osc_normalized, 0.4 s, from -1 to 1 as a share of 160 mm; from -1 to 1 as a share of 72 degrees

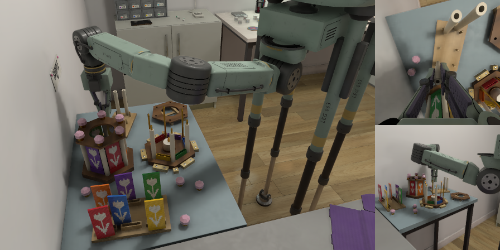R 650 -375 98, 0 0 -100, -78 62 0, 13. Base. Camera 958 420 617, -53 -61 -59, -76 66 -1

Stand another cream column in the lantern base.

[0.000, 0.000, -0.003, 0.000, 0.000, 0.000, 1.00, 0.000, 0.000, 0.000]
